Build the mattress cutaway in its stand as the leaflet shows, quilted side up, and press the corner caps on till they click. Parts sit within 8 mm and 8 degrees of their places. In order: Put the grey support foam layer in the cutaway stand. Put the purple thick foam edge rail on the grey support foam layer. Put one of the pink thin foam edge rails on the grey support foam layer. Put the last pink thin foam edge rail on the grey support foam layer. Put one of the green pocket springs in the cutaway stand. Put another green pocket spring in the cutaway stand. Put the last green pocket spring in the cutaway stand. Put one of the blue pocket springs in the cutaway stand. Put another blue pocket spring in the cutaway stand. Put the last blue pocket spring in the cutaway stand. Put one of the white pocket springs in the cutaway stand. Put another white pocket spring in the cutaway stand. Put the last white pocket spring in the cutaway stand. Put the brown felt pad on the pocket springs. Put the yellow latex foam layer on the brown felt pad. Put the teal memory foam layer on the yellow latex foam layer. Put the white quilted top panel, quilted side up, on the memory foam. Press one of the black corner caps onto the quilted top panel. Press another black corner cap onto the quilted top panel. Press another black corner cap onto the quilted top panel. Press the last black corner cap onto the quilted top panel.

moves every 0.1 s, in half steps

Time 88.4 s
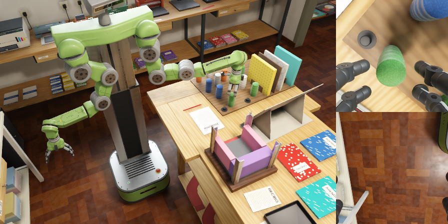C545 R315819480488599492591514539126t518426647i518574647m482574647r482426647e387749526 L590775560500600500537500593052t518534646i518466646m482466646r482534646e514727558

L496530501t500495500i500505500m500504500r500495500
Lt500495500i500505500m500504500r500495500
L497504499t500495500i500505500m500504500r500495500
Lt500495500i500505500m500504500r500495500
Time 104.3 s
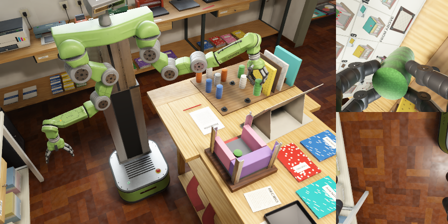C545 R315819480488599492591514539126t518426647i518574647m482574647r482426647e387749526 L619740541526594477425535557028t519523646i518479646m482481646r482521646e531711556

L461444403497516499500
L461448403497516499500
L459448402497516499500
Re500498500 L458448403496514498500e489480459
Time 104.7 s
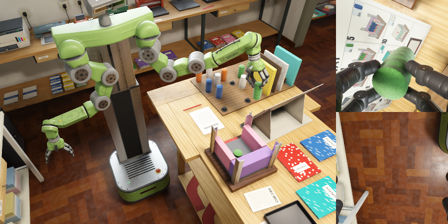C545 R315819480488599492591514539126t518426647i518574647m482574647r482426647e387749526 L612730521524593473432536564028t519523646i518478646m482481646r482521646e528706548

L456452404496514498500t499493498i500509498m500507498r500489496e487482460
L456458404496516498500t499492498i500511497m500509497r500488496e489484459
L457464401496516498500t499493498i500509498m500507498r500489496
L457470398495516496500t500495498i500507498m500505498r500492497
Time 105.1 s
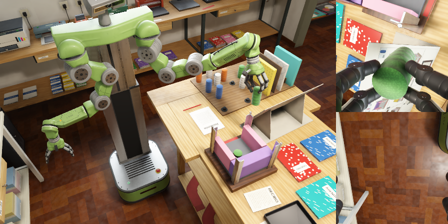C545 R315819480488599492591514539126t518426647i518574647m482574647r482426647e387748526 L603721500523592469440539570029t519523646i518478646m482480646r482521646e526703539

L458480396497516495500
L459496395497518495500
L463518399495518493500
L468538403497518492500t499494498i500509498m500507498r500491497
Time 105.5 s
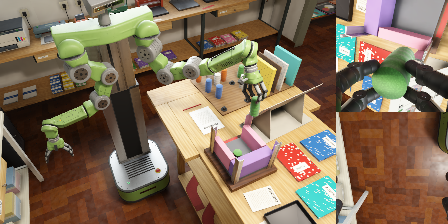C545 R315819480488599492591514539126t518426647i518574647m482574647r482426647e387748526 L596720478523590464450543576029t519523646i518478646m482480646r482521646e523704529

L471558411497516492500
L472568417497516492500
L476574429498514494500t499493498i501510497m501508498r501490497
L480568439498512494500t500492498i501512497m501509497r501488496
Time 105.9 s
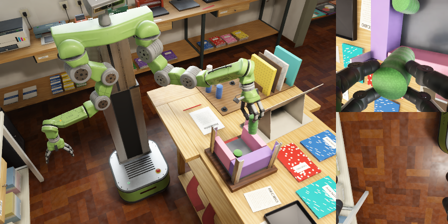C545 R315819480488599492591514539126t518426647i518574647m482574647r482426647e387748526 L591734460522589461461545580029t519523646i518478646m482480646r482521646e519714522

L484550455499510496500m501510497
L489532474498506497500
L495512489
Lt499495498i501508498m501505498r501492497
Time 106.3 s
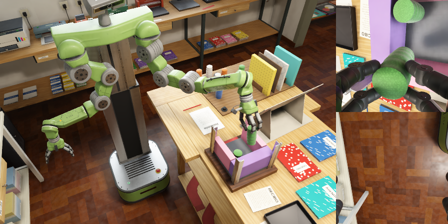C545 R315819480488599492591514539126t518426647i518574647m482574647r482426647e387748526 L589742453522588459466546582028t519523646i518478646m482481646r482521646e518718520

Li501507498r501492497
Li501507498
Li501508498
hold
L497498502
hold
L498498504
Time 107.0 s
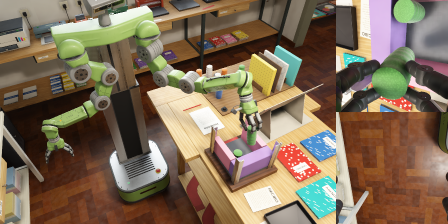C545 R315819480488599492591514539126t518426647i518574647m482574647r482426647e387748526 L589742454522588459466547582029t519523646i518478646m482480646r482521646e517719520

hold
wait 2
L497508502502500499500
L497522502
L496546501504500499500
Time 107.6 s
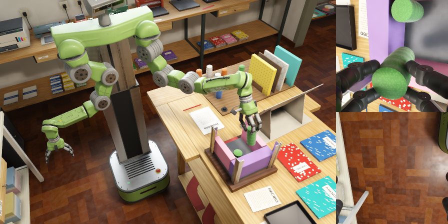C545 R315819480488599492591514539126t518426647i518574647m482574647r482426647e387748526 L589744454523589460466546582029t519523646i518478646m482480646r482521646e517720520

L497566499504500499500
L498580501506500498500
L498584501506498498500
L502570499504498499500i501509498m501507499r501492498
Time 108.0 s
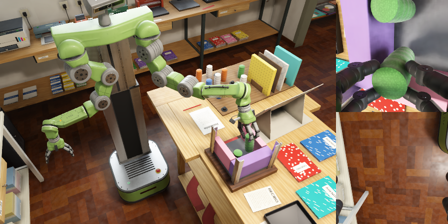C545 R315819480488599492591514539126t518426647i518574647m482574647r482426647e387748526 L589760454523590463466543584029t519523646i518478646m482480646r482521646e515727520

L505552494
L512534489502500499500t499493498i501510497m501508498r501490497
L515522487t499492498i501511497m501509497r501489497
L514512488t499491497i501512496m501510496r501488496
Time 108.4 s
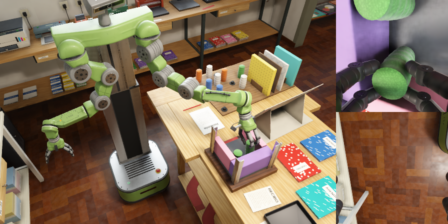C545 R315819480488599492591514539126t518426647i518574647m482574647r482426647e387748526 L592769452523591465466541584029t519523646i518478646m482480646r482521646e517728519

L509508492i501512496m501510496r501488496
Lt500493498i501510498m501507498r501490497
Lt500495498i501508498m501505498r501492497
L498500501t499494498i501509497m501507497r501491497
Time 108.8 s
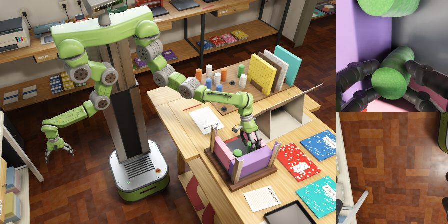C545 R315819480488599492591514539126t518426647i518574647m482574647r482426647e387748526 L593770450523591465466541584029t519522646i518478646m482480646r482520646e518727518

Lt499493498i501511497m501509497r501490497
Lt499496499i501507498m501505498r501494498
Lt500499500i500502500m500502500r500498500
Lt500501500i500499500m500499500r500501500
Lt500501500i500499500m500499500r500502500
Lt500502500i500498500m500498500r500502500
Lt500503500i500498500m500498500r500503500
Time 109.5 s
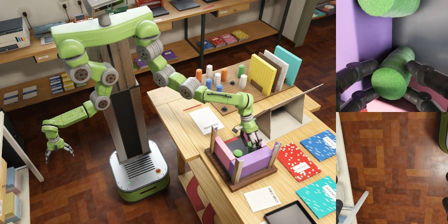C545 R315819480488599492591514539126t518426647i518574647m482574647r482426647e387748526 L593770450523591465466541584032t519524646i518476646m482478646r482522646e518727518

Lt500506500i500494500m500492500r500508500
Lt500506500i500493500m500490500r500508500
L498498501i500495500m500493500
Lm500497500
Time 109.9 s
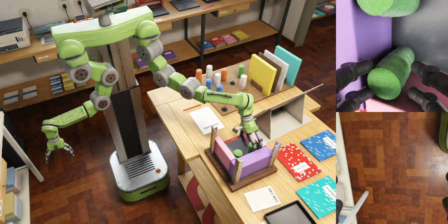C545 R315819480488599492591514539126t518426647i518574647m482574647r482426647e387748526 L593770450523591465466541584045t519531646i518469646m482469646r482530646e518727518

hold
hold
L495484503t500506500i500494500m500494500r500507500
Re500498500 L495470506t500509500i500491500m500491500r500510500e500500500
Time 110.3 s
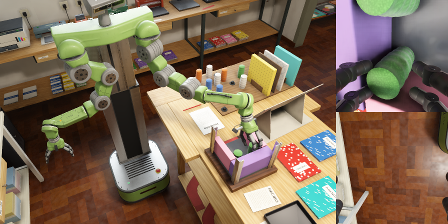C545 R315819480488599492591514539126t518426647i518574647m482574647r482426647e387748526 L593770450523591465465541584049t519532646i518468646m482468646r482532646e517727518

L490446514500494500500
L484430523499488503500
L474422544501478504500
L468424566501472504500
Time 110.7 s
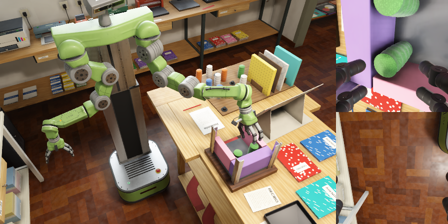C545 R315819480488599492591514539126t518426647i518574647m482574647r482426647e387748526 L590757455525591467458541581064t519540646i518460646m482460646r482540646e516725520

L468434585500468507500
L476444596500468507500
L488456603502470506500
L499464608503470505500
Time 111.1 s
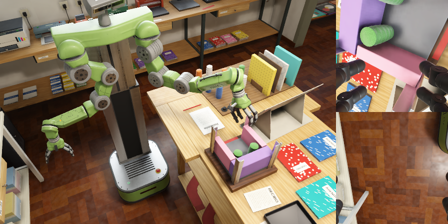C545 R315819480488599492591514539126t518426647i518574647m482574647r482426647e387748526 L586745474529591472440540569064t519540646i518460646m482460646r482540646e510725528

L508474611505472507500
L515482611502472506500
Re500498500 L521488612502474503500e504500541
L524494612502474503500e504502541
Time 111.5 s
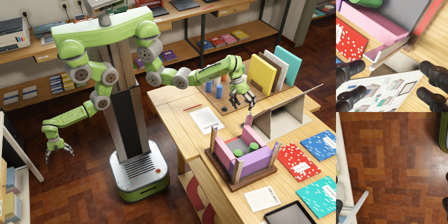C545 R315819480488599492591514539126t518426647i518574647m482574647r482426647e387748526 L589741496532593479427538557064t519540646i518460646m482460646r482540646e509724537

L524500612502476503500e507502539
L525502611502476503500
L522506611503476501500
L522504611502476499500
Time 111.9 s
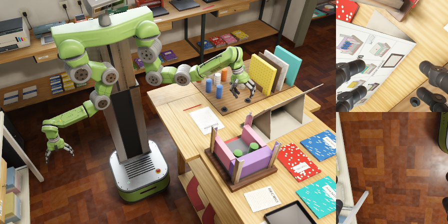C545 R315819480488599492591514539126t518426647i518574647m482574647r482426647e387748526 L594742519533593485418536544064t519540646i518460646m482460646r482540646e510724545

L520508610500476500500
L520508610501476502500
L518510611503476501500
L517510610502478499500
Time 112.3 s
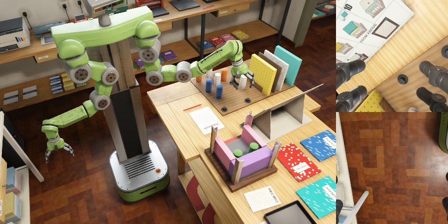C545 R315819480488599492591514539126t518426647i518574647m482574647r482426647e387748526 L599744542534594491411535529064t519540646i518460646m482460646r482540646e511725553

L514512609499478498500
Re500498500 L514512609500476500500e512510538
L514512612500476500500
L512512610500478500500
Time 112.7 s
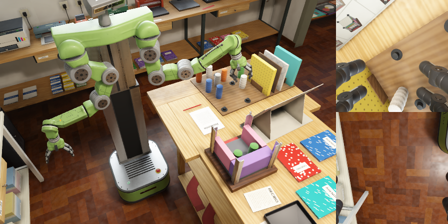C545 R315819480488599492591514539126t518426647i518574647m482574647r482426647e386748526 L602747565535594496408535514064t519540646i518460646m482460646r482540646e513726562

L511514611499478498500
L510514610501476497500
L510516610501476497500
L509516608499476498500
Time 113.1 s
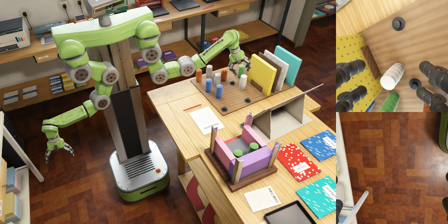C545 R315819480488599492591514539126t518426647i518574647m482574647r482426647e386747526 L604750585536593500407536501064t519540646i518460646m482460646r482540646e515726570

L511516609499478498500
L511518609499476498500
L513520607500476500500
L516524605500476500500
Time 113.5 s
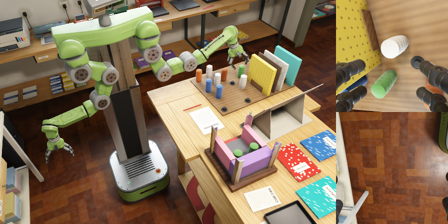C545 R315819480488599492591514539126t518426647i518574647m482574647r482426647e386747526 L607755611535594505408535483064t519540646i518460646m482460646r482540646e519724580

L522528603501476497500
L529534596501476497500
L538542576502478499500
L544546554503482501500
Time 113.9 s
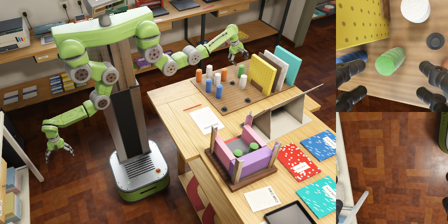C545 R315819480488599492591514539126t518426647i518574647m482574647r482426647e386748526 L613762631533594510412535468064t519540646i518460646m482460646r482540646e526720589

L535542530504488502500
L521530510503492501500
L509516499
hold
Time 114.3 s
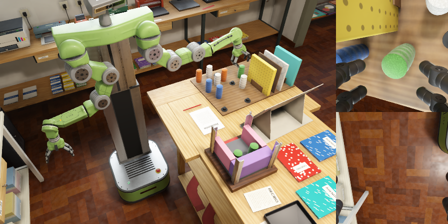C545 R315819480488599492591514539126t518426647i518574647m482574647r482426647e386748526 L618770635531594513414533462064t519540646i518460646m482460646r482540646e530716591

hold
hold
hold
hold
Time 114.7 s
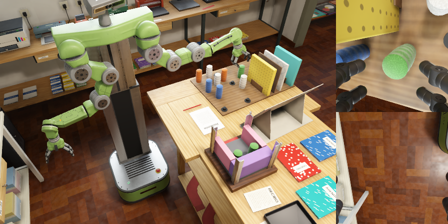C545 R315819480488599492591514539126t518426647i518574647m482574647r482426647e386748526 L618769635531594513414534462064t519540646i518460646m482460646r482540646e530717591

L498498497
L499498496
hold
hold
hold
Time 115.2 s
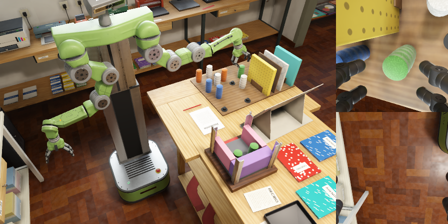C545 R315819480488599492591514539126t518426647i518574647m482574647r482426647e386748526 L619769635531594513414534462064t519540646i518460646m482460646r482540646e531717591

L500512500t500495500i500505500m500505500r500495500
L504526502
L505540504t500495500i500505500m500505500r500495500
L505546504t500496500i500505500m500505500r500495500
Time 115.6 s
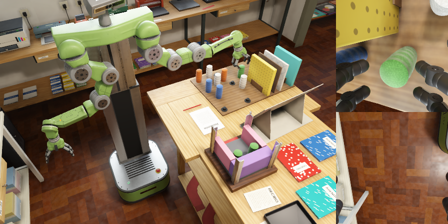C545 R315819480488599492591514539126t518426647i518574647m482574647r482426647e386748526 L620776635531594513414534462054t519535646i518465646m482465646r482535646e531717592

L501542502t500496500i500505500m500505500r500495500
L500528500502500499500t500496500i500505500m500505500r500495500
L499512498t500496500i500505500m500505500r500496500
Lt500496500i500505500m500505500r500496500
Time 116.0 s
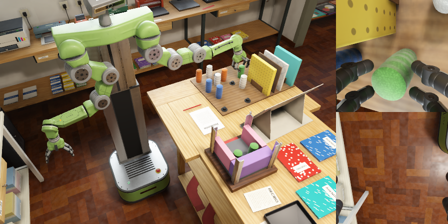C545 R315819480488599492591514539126t518426647i518574647m482574647r482426647e386748526 L620781636531594514414534463043t519530646i518471646m482471646r482530646e532719592

Lt500496500i500505500m500505500r500496500
Lt500496500i500505500m500505500r500496500
Lt500496500i500505500m500505500r500496500
Lt500496500i500505500m500505500r500496500
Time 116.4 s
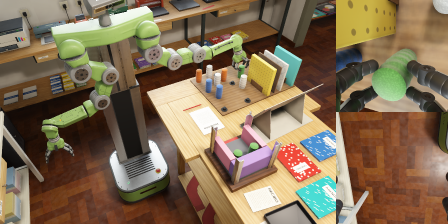C545 R315819480488599492591514539126t518426647i518574647m482574647r482426647e386748526 L620781636531594514414534463032t519525646i518476646m482477646r482525646e532719592

Lt500496500i500505500m500505500r500496500
Lt500501500i500499500m500501500r500496500
Lt500498500i500504499m500504499
Lt500494499i500510497m500509497r500492498
Lt500494498m500510497r500491497
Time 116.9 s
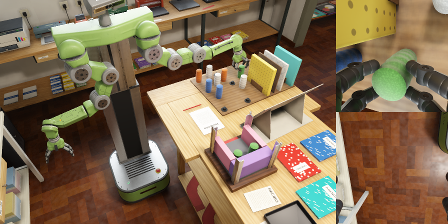C545 R315819480488599492591514539126t518426647i518574647m482574647r482426647e386748526 L620781636531594514414534463029t519523647i518478646m482478646r482524647e532719592

hold
L497496499
L497486499m500508498
L496472498500502500500
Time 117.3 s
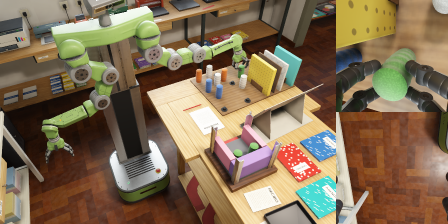C545 R315819480488599492591514539126t518426647i518574647m482574647r482426647e386748526 L620781636531594514414534463028t519523646i518479646m482480646r482524646e532719592

Re501510502 L483458492498508501500e500490500
Re501508502 L465450480497516502500e476516497
L446446457495522503500t499494499r500490497
L438450434493528505500t499493498i500509497m500509497r500489496
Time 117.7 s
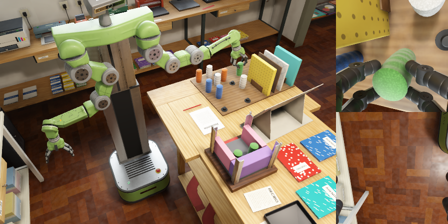C545 R315819480488599492591514539126t518426647i518574647m482574647r482426647e386749526 L614771631531594509410533471028t519523646i518479646m482480646r482524646e527722590

L438454416495528506500i500511497m500511497r500487496
L444460407496528508500t500492497m500511496
L453466399496528508500r500487496
L458470396495530506500
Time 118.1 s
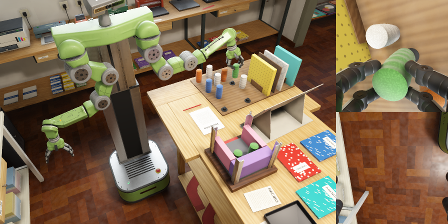C545 R315819480488599492591514539126t518426647i518574647m482574647r482426647e387749526 L603763613529596501405529488027t519522646i518479646m482480646r482523646e518726582

L463472392496528505500
Re500498500 L467472392496528505500e479504459
L470474389495528503500
L475476389494528502500
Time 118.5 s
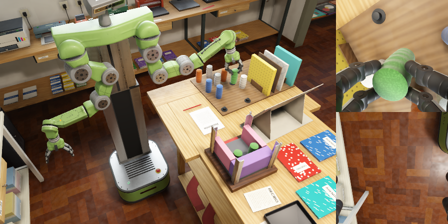C545 R315819480488599492591514539126t518426647i518574647m482574647r482426647e387748526 L597757590527596494404528507027t519522646i518479646m482480646r482523646e512728573

L475478389496526501500
L475478386496526501500
L475480386497528499500
L475480386497528499500
